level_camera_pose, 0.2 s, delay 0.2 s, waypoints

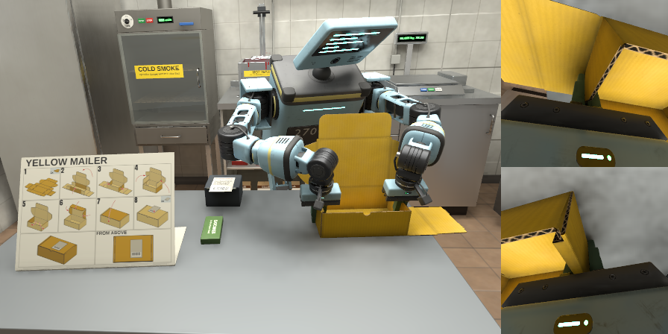R 188 562 961, 2 96 27, -100 1 1, 15. L 433 557 966, 0 96 27, -100 0 1, 2. Base. Camera 583, -1 37 93, 100 4 0
R547640490502596527400501501015 L608639492500596527400500501002 B500500500

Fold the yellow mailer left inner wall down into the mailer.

R546643491500594535400500500014 L609640491500596527400500501000
